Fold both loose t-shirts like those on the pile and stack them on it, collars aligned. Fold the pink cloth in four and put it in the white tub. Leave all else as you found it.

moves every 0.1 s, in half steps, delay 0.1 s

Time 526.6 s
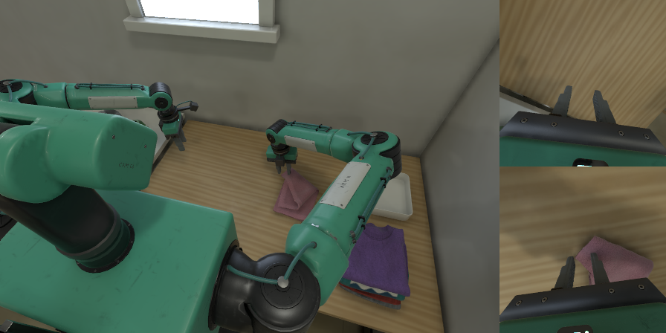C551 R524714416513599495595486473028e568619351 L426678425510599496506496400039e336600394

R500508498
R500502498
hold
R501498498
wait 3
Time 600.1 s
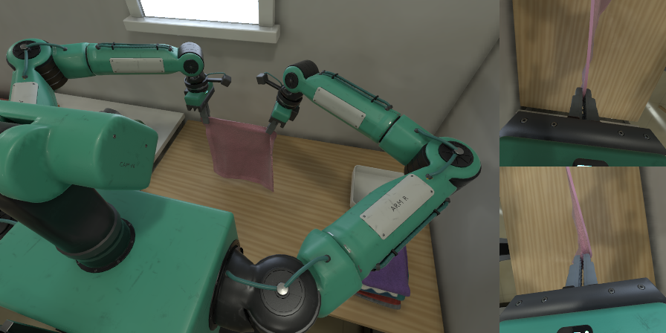C551 R508646407464593510528501596004e587605330 L456646422504600498472499404003e363579400

R502520510e492504510 L502520510501500498500
R500522498 L498524499e501512504
R495524487 L495528487e499506502
R492528477 L492528477
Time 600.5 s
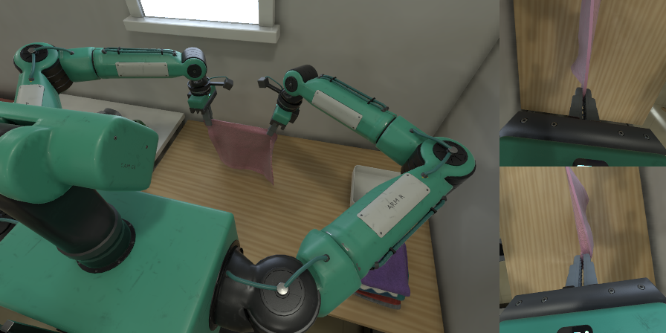C551 R508651409464593510528500596004e587606331 L456651424505600499472500404003e365582401

R492530469 L490532469
R491530465502500500500 L489530466502500500500
R490528461504500499500 L488528462504500499500
R489526455503500497500 L485526458504500499500
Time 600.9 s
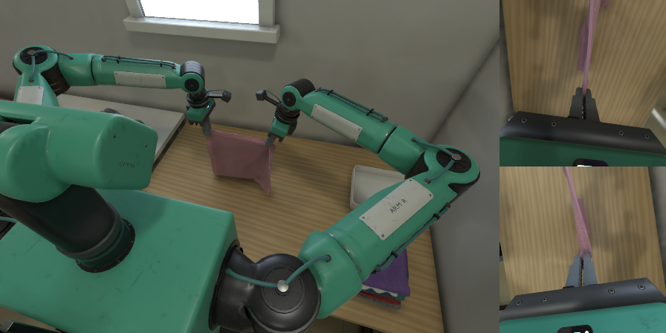C551 R507658402464593511528499596004e589609328 L455658417505600500472501404003e363583401

R486526452503500497500 L484526454504500499500
R485528450504500499500 L483528451504500499500
R487528450506500499500 L483528449504500499500e491504498
R487530450506500499500 L485530450506500499500e491500498
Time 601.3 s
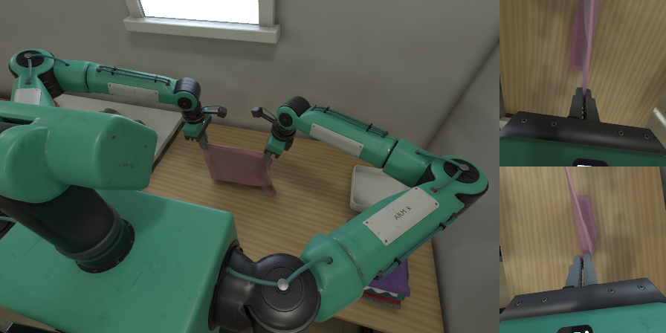C551 R504664393465593514529496596004e592612324 L452664408506600503471504404003e359585401

R487534450505500497500 L484534453506498499500
R487538450505500497500 L483538451506498499500
R485538450506498499500 L483538451506500499500
R487540450506498499500 L483540451506500500500
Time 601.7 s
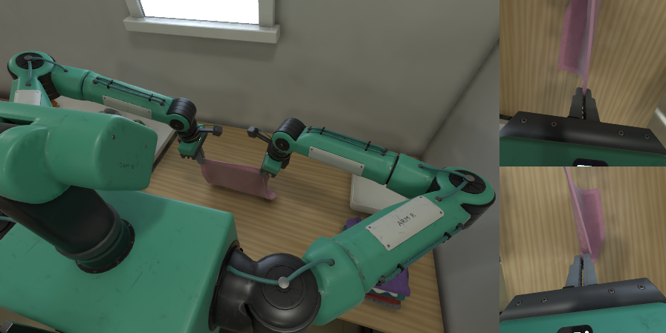C551 R500672382467592518528492596004e594615319 L449672397508599507472509404003e357586401

R487542450505500497500e507518486 L485540450506500500500
R488540452505500497500e505516488 L486540452506500499500
R488540453505500497500e505518488 L484542454506500499500
R489540455 L485540458504500499500
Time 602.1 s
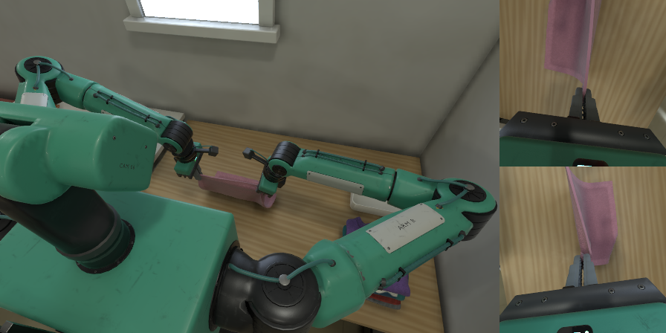C551 R498681372468592522528487595004e596619315 L446681387509599511472513405003e358590402

R489540457502500500500 L485540458504500499500
R490542459502500500500 L486540460
R490542461503500497500 L486540460e518526508
R491540463 L489540464502500501500
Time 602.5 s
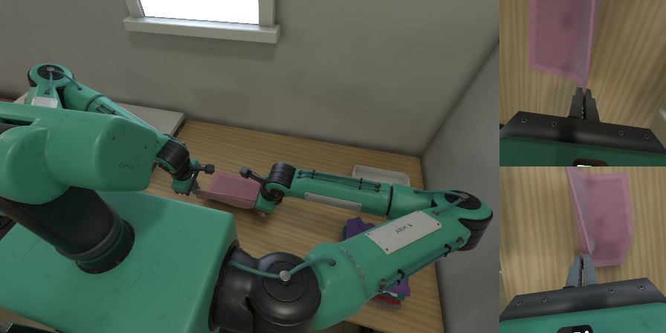C551 R495690363468592524528485595004e596625313 L443690378510599513472515405003e360596403

R491542463501500498500 L489542464504500499500
R491542463502500500500 L489542466504500499500
R492538467504500499500 L488538468
R495524481 L493522481
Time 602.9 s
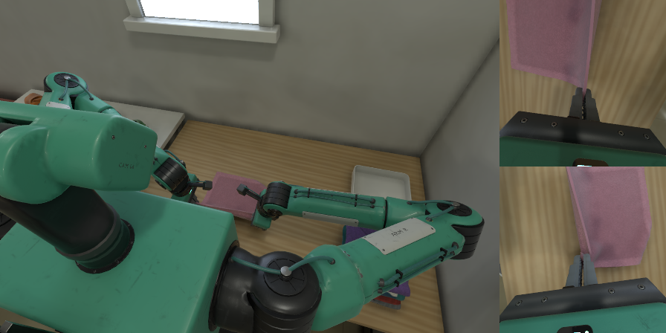C551 R493699356468591525528484595004e596631311 L441699371510598515472517405003e364603405

L496508493
R501500498500500498500
hold
hold
hold
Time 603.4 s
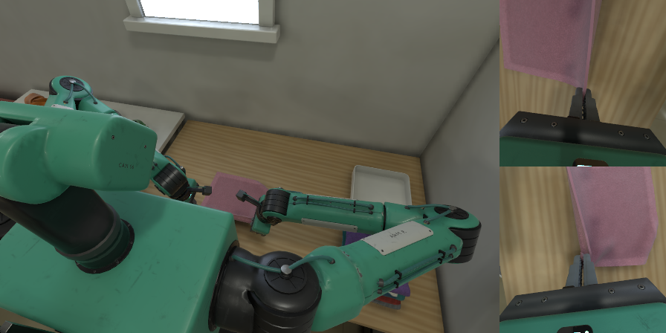C551 R492701354468591525528483595004e596634310 L441701369510598515472517405003e365607406

R495494495494500500500 L490494494495500503500
R487488489488500501500 L483488488489500505500
R483484484484500502500 L480486485487500505500
R483484482484500502500 L480484485485500506500
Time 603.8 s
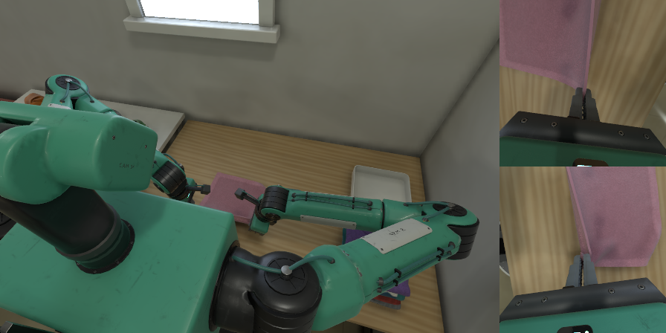C551 R491699352467592520528489595004e595633311 L439700367508599509472511405003e363605405

R483484484484500504500 L480484485485498506500
R483484484484500504500 L482484484484498504500
R483486484482500502500e492486525 L481484482484500504500
R483486482482500502500 L482484484483500506500e482482494
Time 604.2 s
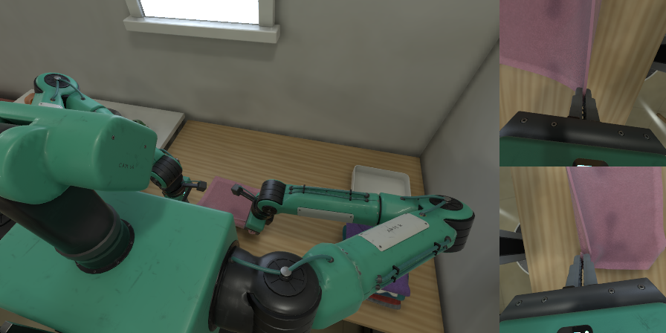C551 R487696349464593510528501596004e594632315 L435696364505600498472500404003e358603404

R483484484484500502500 L480486485483500506500e486482493
R485484483484500504500 L482486484483500506500e482486494
R483486484483500504500 L481484482485500506500e480496493
R483486484483500504500 L482484484485500506500e480496493
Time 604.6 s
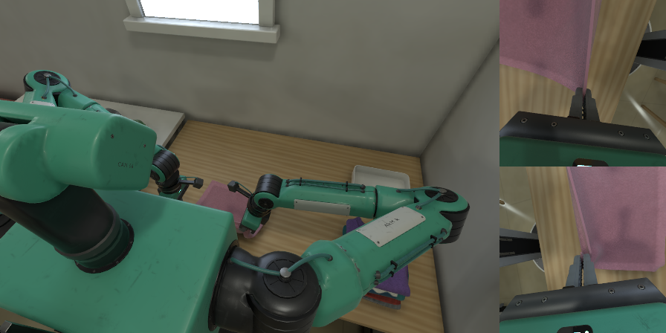C551 R483693345461592499528513595004e592630319 L431694361502599486472487405003e355600402

R483484484484500502500 L480484485483500506500e482494492
R483484484484500502500 L482484484483500506500
R483484482483498504500 L481486482485500506500
R485486483484498504500 L482486484485500506500
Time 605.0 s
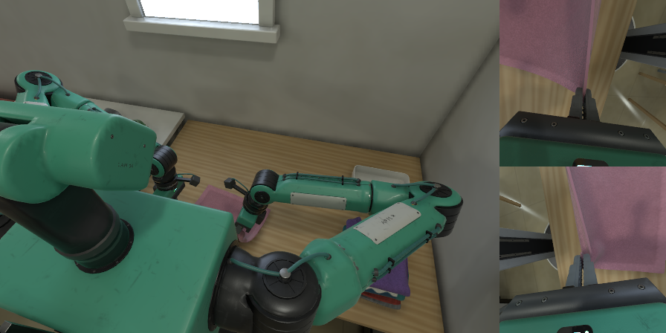C551 R479691342458590488528525593004e591630322 L428691357498597475473475407003e351599401

R491490490490500501500 L489490490
L495494495496500501500
L498498499
hold
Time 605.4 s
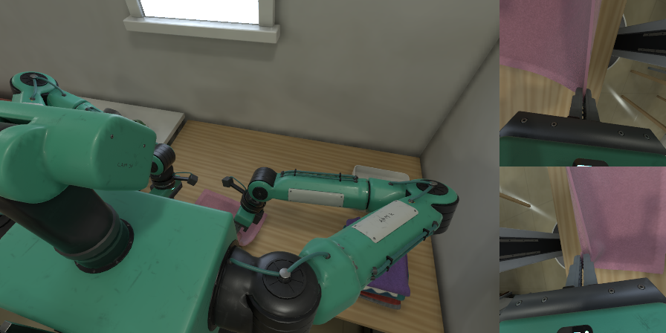C551 R478689341457589483527531591004e589630324 L426689355497595470474470408003e348599400

hold
R503500505498502500500 L504498509499502502500
R507500513496504499500 L509498520497504503500
R510500516494504500500 L511500526494506501500
R511502518494504500500 L511502526494506501500
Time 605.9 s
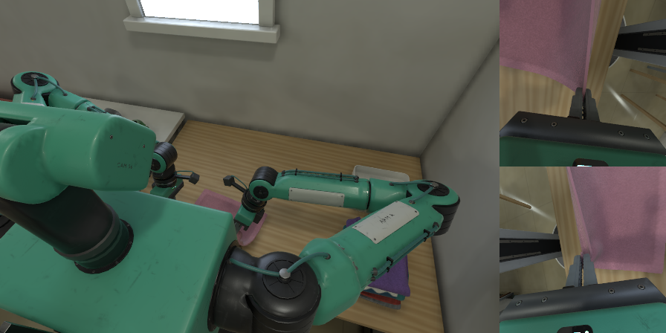C551 R478689342456588483528532591004e590630323 L427689358496595469473469409003e349599400

R511504518494506500500 L511504526494506501500
R511502518494506500500 L513504528495506503500
R511502520494506500500 L514504530495506503500e518504508
R512504522493504498500 L514504531496506501500e522500507
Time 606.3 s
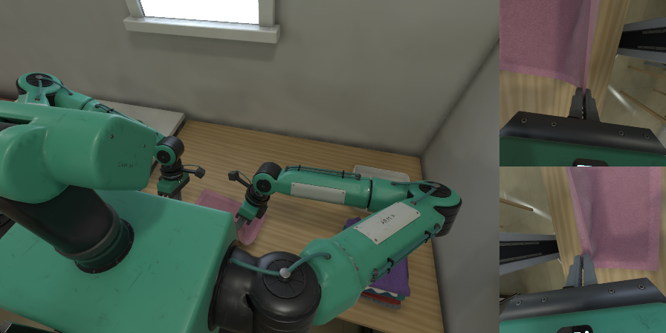C551 R480690346455587481531536588004e590630322 L429690363493593465470464412003e351601401

R510508522493506498500 L515506533494506501500
R510510522494506500500 L515510533495506503500
R512514524494506500500 L515514535495508503500
R515516525492506500500 L518516537495508503500
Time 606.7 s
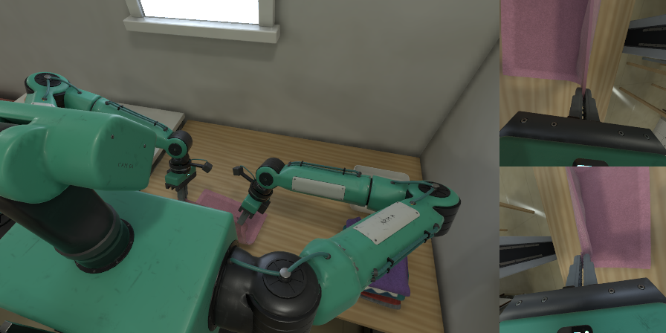C551 R483692351455586478535540585004e590631323 L433692370490592461467460415003e355602403

R512520524492506500500 L518520537492506502500
R512522524492508500500 L518522537492506502500
R512522524491508498500 L515522535495508503500
R512522522493506498500 L515522535495508503500e537518509
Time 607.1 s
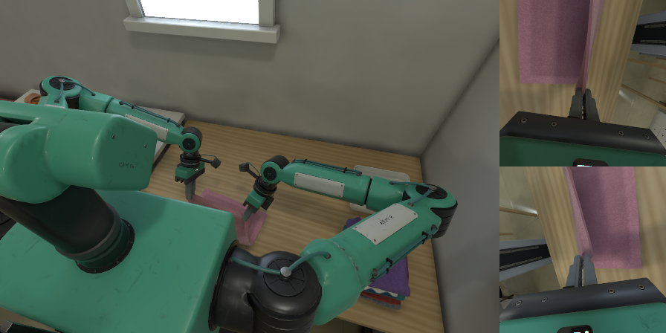C551 R486696356453585475539545581004e589633323 L437697379486589457463455419003e361606405

R510526522494504500500e492508510 L515526533495504503500e535518508
R510528522492502502500e490508511 L515528533495502503500e533524506
R512530522492500502500 L515530533495502503500e534528506
R511532520492500500500 L514532531492502502500e536528505
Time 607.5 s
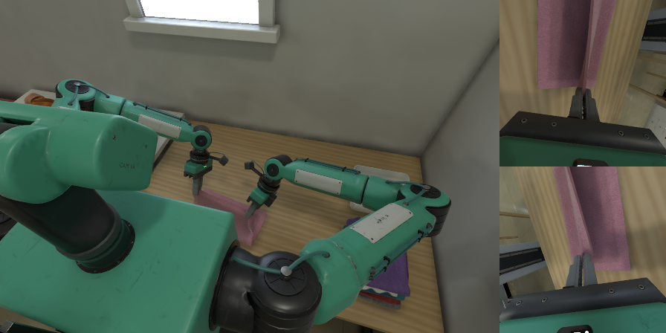C551 R488702362452583472541549577004e588635324 L440702386482587454462450422003e368611406

R509530518492500500500 L513530528492502502500e534530504
R508528515492500500500 L510526522495502503500
R506522509 L506522517
R503518505 L505518513
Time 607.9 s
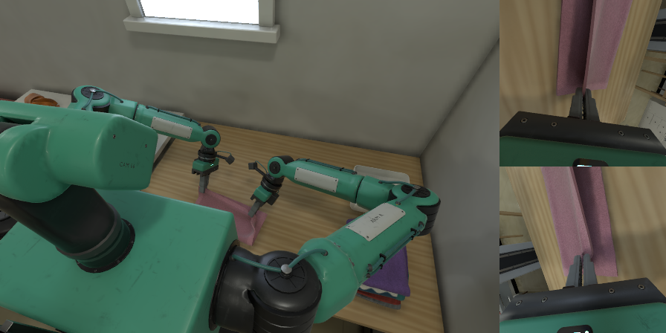C551 R490709366451581467540554574004e585638327 L443709393480584449462445426003e375616407

R503514503 L502514508
R503512503 L501512504
L500506502
R500502498
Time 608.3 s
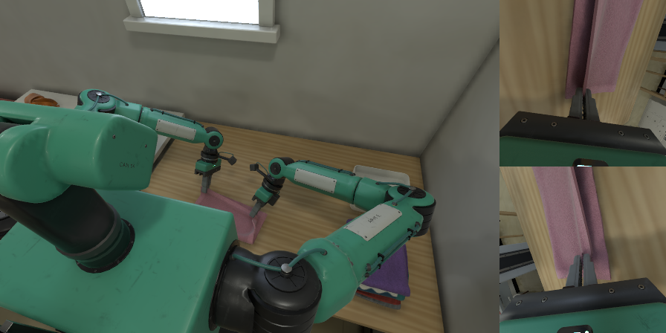C551 R491713367451581467540555573004e584640327 L444713395479584449462445426003e377619407

L498498500
hold
hold
R503498503 L500498500
R504498507 L500498502
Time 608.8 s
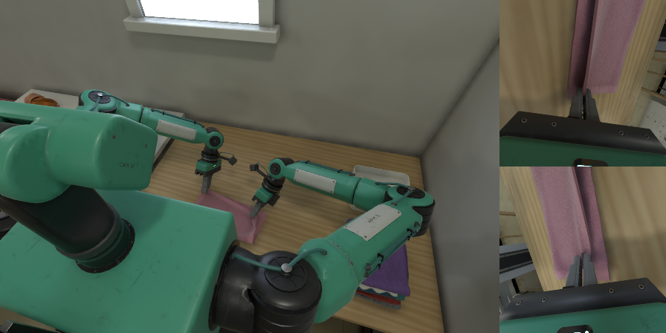C551 R491713367451581467541554573004e584640327 L444713395479584449462445426003e377619407

R504498507
R503498505500500498510 L500496500500500500510
R500498502501500496505 L500496500501500498506
R500498498502498493510 L500498500505500497509
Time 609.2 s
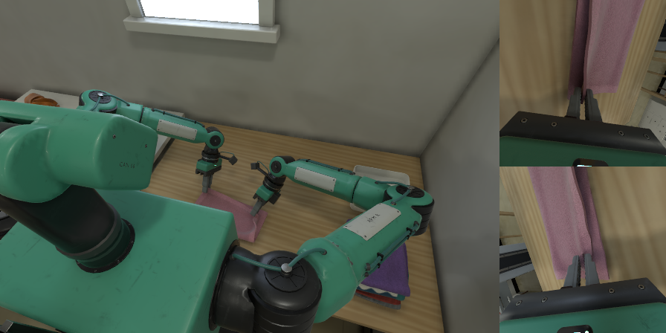C551 R492713369452581467541554573013e584640328 L445713396479584449462445425012e378620407

R498498499504498493500 L500498498507500496500
R498498499504498493518 L499498496507500496508
R500498498504498493500 L500498498507500496500
R500498500506498492500 L500500498507500496500
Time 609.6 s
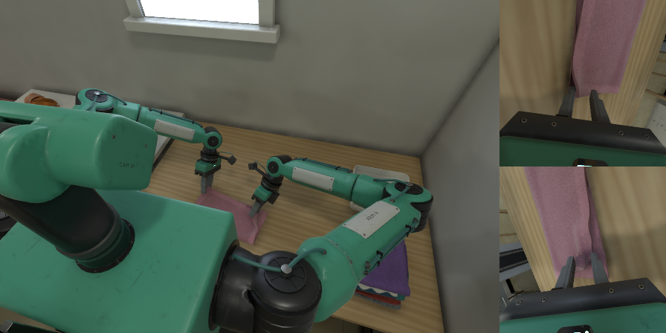C551 R492713369457585468543550575028e583639329 L445713396482587454460450423026e376618407

R504498501508502492500 L499500502509500496500
R509498502508508492500 L501500506509500494500
R516500506508510492500 L504498509511500493500
R523500511508510492500 L506500515511500495500e504492501
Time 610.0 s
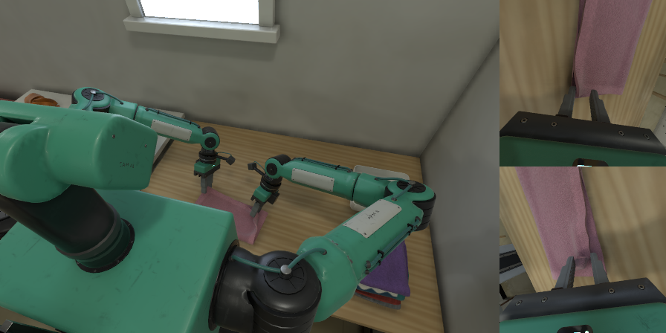C551 R493713370461589474548543576028e584637329 L445713397485590459458457420026e374617407

R530500513508510492500 L507500521511500495500e509488502
R534502514510510491500e514484488 L510500524511500495500e506494500
R534502512510510491500 L512500524511500495500e506502500
R533498510510512491500 L512500524511500493500e504498501
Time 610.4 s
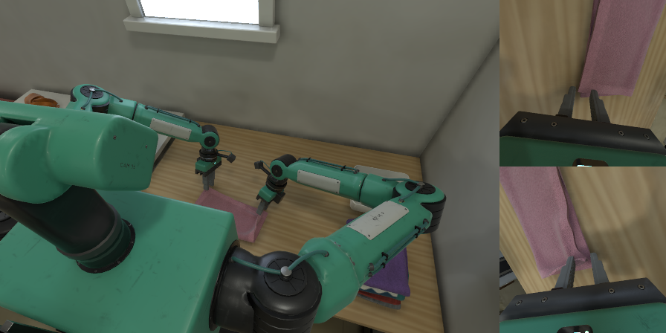C551 R500714373465592483556535575028e587634326 L447714402489594467457465417026e374615407

R532500504508512492500 L509502520511500493500
R529498499508512492500 L509498518511502495500
R524492496508514490500 L511490518509508494500
R521486493507520488500 L512484514506516492503
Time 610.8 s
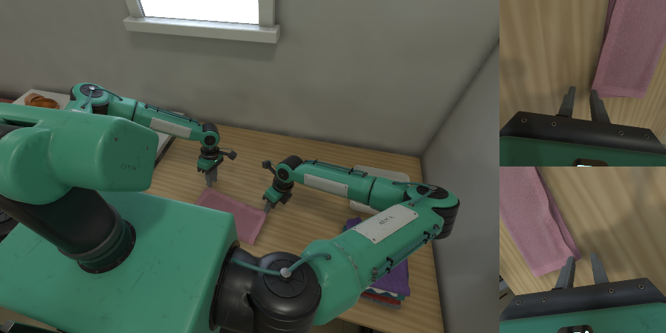C551 R507713374470595492565526572028e590632322 L450714406492596474454474415026e375614407

R520474491507522488500 L513474511506520492500
R520464491507522488500 L515464509506522492500
R520454489507522488500 L517454508505522495500
R519446487507522486503e513468484 L518446508505522495500e508470500
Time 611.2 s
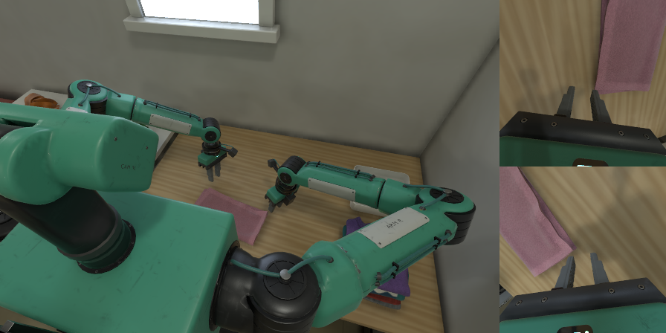C551 R512708372478598501577516561028e594628317 L453708409494598479441480422029e375611407

R519440485507522486500e509464487 L520440505506522492500e510466498
R516444483507522488500 L518442506504520493500
R509466487504514493500 L511464501503512497500
R501486496
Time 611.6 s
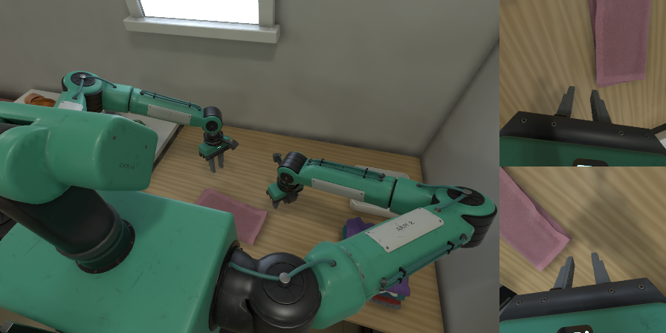C551 R516696369488599509587506548031e596622313 L457696411496599483429486431029e376605407

hold
L498500500
hold
hold
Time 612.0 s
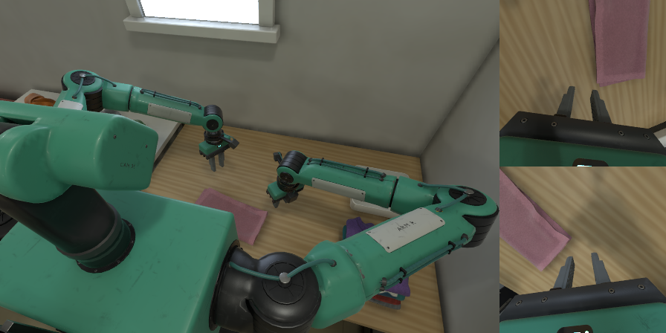C551 R516696369489599509588506548031e597621313 L458695411496599484429486432029e376604407

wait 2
R496498499 L496500499
hold
R496498499
hold
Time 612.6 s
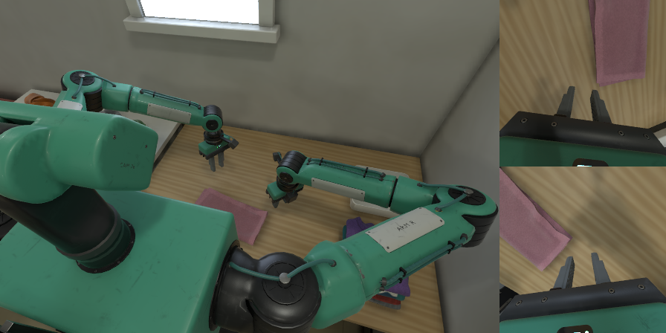C551 R515695369489599509588506548031e597621313 L457696411496599484429486432029e376604407

hold
hold
R485500483500512500500 L513498486498514499503
R474500470500524502500 L530498474497526497500
R470500464500530502500 L537500466497530497500
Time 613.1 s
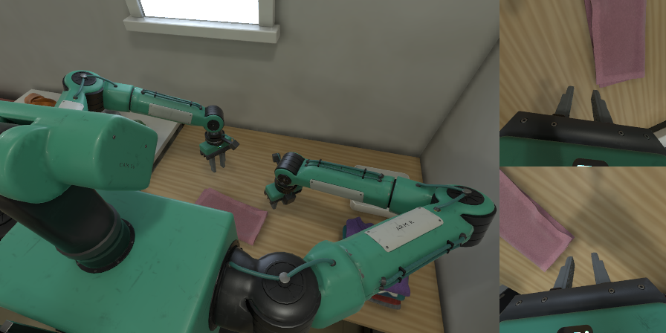C551 R513696367489599510590506542031e596622313 L459696409495598483424485437032e377604407

R473502466500530502500 L537500466498532499500
R471504466500530502500 L537500466498532499500e550504502
R471504468500530502503 L535500468498532499500
R472504472500530500500 L533500467497532497500
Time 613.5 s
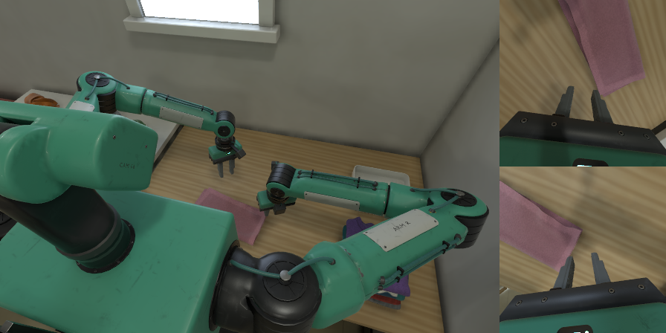C551 R507697360490599513597507521031e596625314 L468696402492598483411486456032e385606408

R472506472500530500500 L533502467495530497503
R473506474502530501500 L533504467496530499500
R478506477500530502500e489518513 L533502467498530499500
R478506479500528502500e487518516 L533502467497532497500
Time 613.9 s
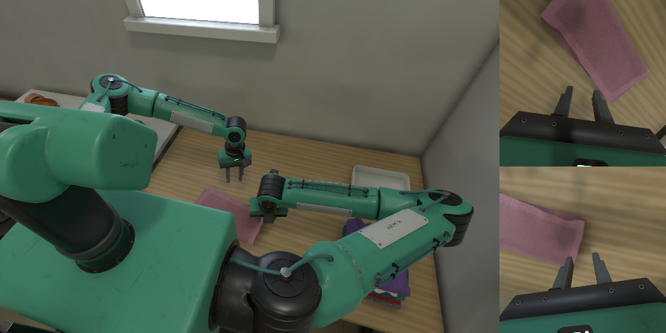C551 R502698354492598516600508499034e593630317 L475697395489598482403486479035e394608407

R477508481500528502503e485522516 L531504467497532497500
R477508483500530502500 L529504468498530499500
R480508485500528502500 L529504468498530499500e546508493
R483510488502520501500 L529506468498526499500e544506493
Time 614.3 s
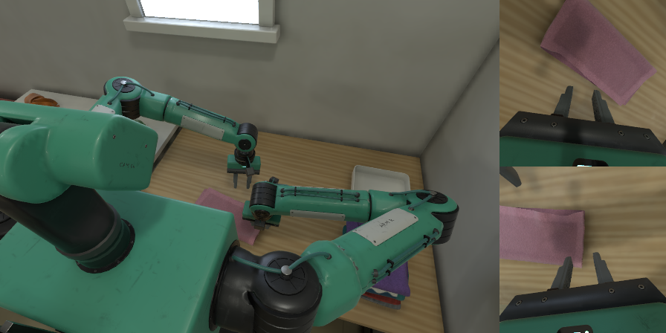C551 R497700351494598517597510477037e590635320 L482698388487598483401487502035e403610406

R483510490502512500500 L529508468500522498503
R481510488500508500500 L529512468500522498500
R483512490500506500500 L527514468500520498500
R483516492502506500500 L527518466500520500500
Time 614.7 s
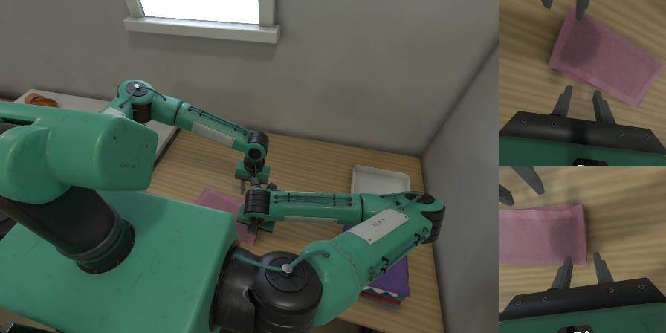C551 R494703349495598518594510468037e587639323 L489700382485598484403488520038e412611404

R483516492502508501500 L529522466500520500500
R485518491502508501500 L527524468500520500500
R486518493502506500500 L525524469500520498500e539516484
R487518497502506500500 L525526467500520498500
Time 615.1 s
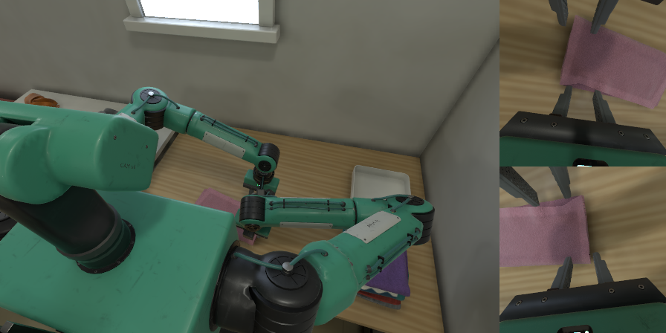C551 R491707347496598520592512463037e585644324 L495705375482597487407488534038e421616401

R487518499500506500500 L523524469501520498500
R491512498500504500500 L514516480
L505504495500504500500
R498498499
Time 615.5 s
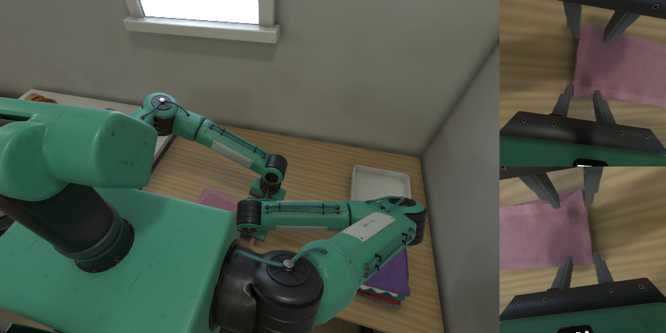C551 R490710347497598521591512460037e582648324 L500710370482598489411488544038e428619398

hold
Re504508501
R500506498 L497504495
R500514498 L496512493
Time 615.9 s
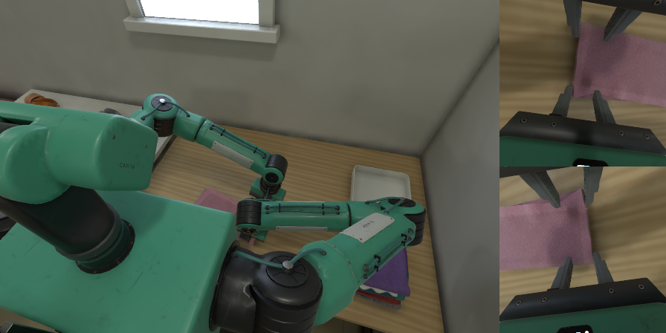C551 R490710347497598521591512460037e582648324 L500710370481598489411488545038e428619398

R497516497 L497514495502498500500
R497518497 L496518493
R499518496 L496518493
R499516496 L496516493
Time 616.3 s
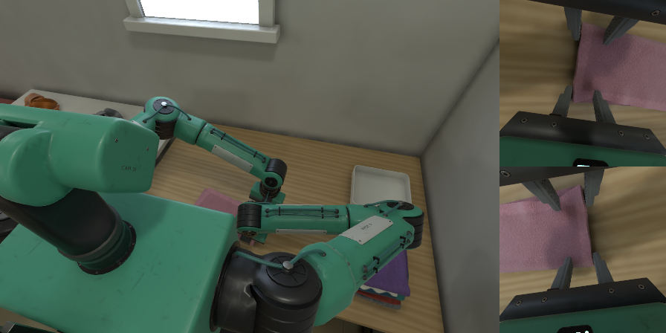C551 R490714347497598521591512460037e582651324 L499714368481598489411488544038e428622398

R499508496500500502500 L497510495
R498502499 L498502499501500498500
hold
hold
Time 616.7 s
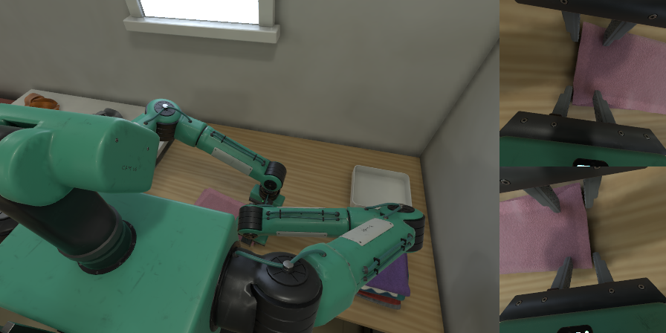C551 R490716346496598521591513460037e583652322 L499716368482598490411488544038e428623397

hold
R498500499 L498500499
R498502499 L498502499
R498504500 L497504497
R498504500 L497506497
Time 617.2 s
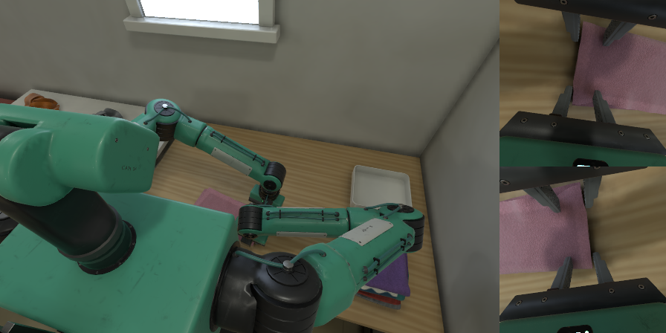C551 R490716346496598521591513460037e583652322 L499716368482598490411488544038e428623397

R498504500 L498506499
R498506500 L498506499
hold
R498506500500500500496 L496504499500500500495
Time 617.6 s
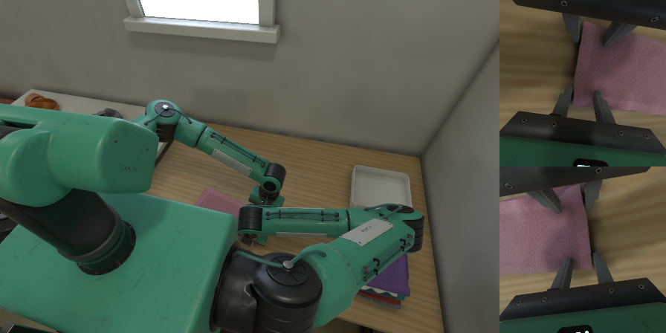C551 R490717347496598521591513460037e582652322 L499717368482598490411488544038e428624397

R496504501 L494504500
R492504502500500500493 L492504500500500500492
R490504502 L492504500
R492502502500500500495 L492504500498500500496
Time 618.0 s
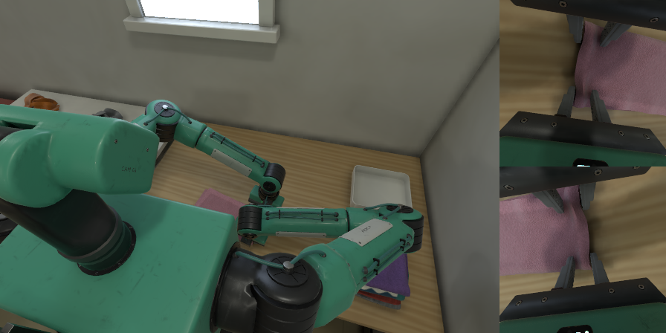C551 R489717347496598521591512460028e582653322 L498717368482598490411488544028e428624397

R492502502 L490504502
R494504501500502500495 L492504502500500500495
R494504501 L490504502
R494504501500500498495 L490504502500500500494
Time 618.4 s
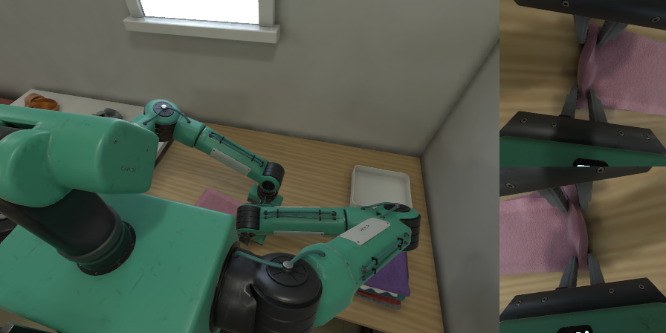C551 R488717347496598521591513460019e581653323 L497717368482598490411488544020e427624398

R492504502 L490504502
R492504502500500500493 L492504502498500499493
R490504502500500500493 L488504503500500498493
R490504502500500500494 L488504501500500500495
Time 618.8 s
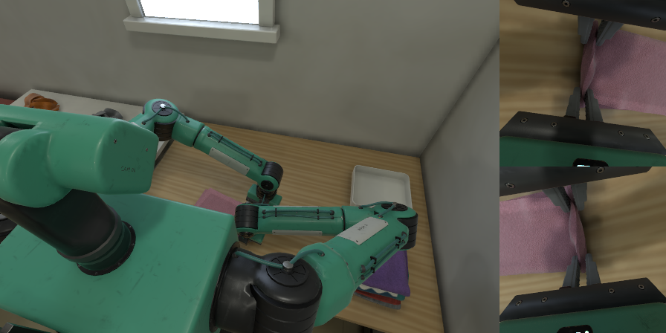C551 R487717348496598521591513460011e580654324 L496717369482598490411488544010e426624398

R492504502500500500494 L490504501500500500495
R494504500500500498495
R496504499500500498495
R498504499500500500495
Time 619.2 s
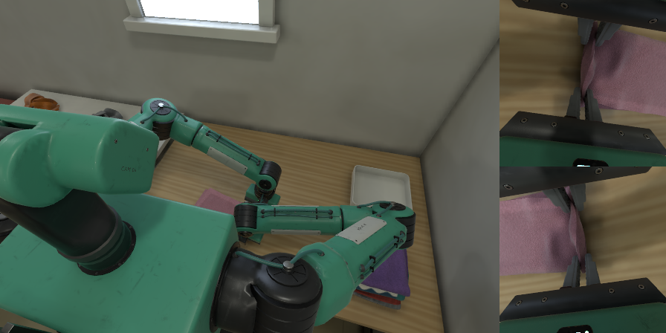C551 R486717348496598521591512460010e579654325 L495717369482598490411488544009e425624399

hold
L496504501
hold
hold
R494492501497500497500 L492492502500500498500
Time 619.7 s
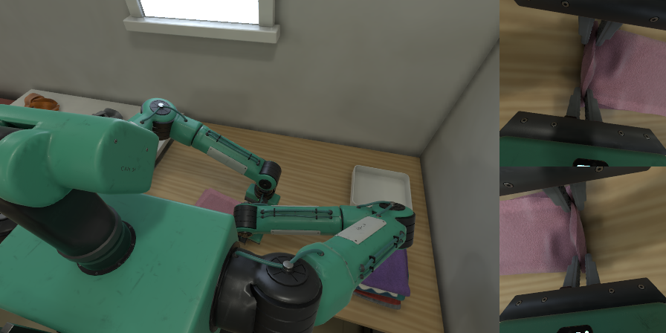C551 R486717348496598521591513460010e579654325 L495717369482598490411488544009e425624399

R490480502497502495500 L488480503497500497500
R486472503496502493500 L484472504497500495500
R484468504498500492500 L484470504497500495500
R485468506498502492500 L483468506498498492500
